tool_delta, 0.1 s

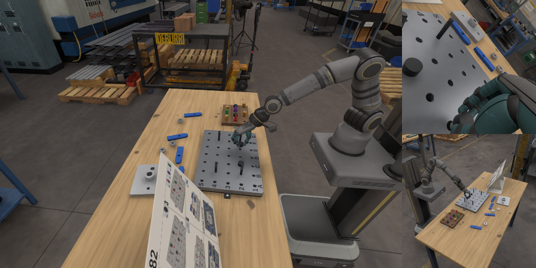R 172 575 667, -1 100 0, -100 -1 -5, 16, tips 13 23 104, 18 50 106, 3 53 105. Base. Camera 633, -1 61 79, 100 1 0

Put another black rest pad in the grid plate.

R502499503500500500486t501513496i499491497m500495498 B500500500
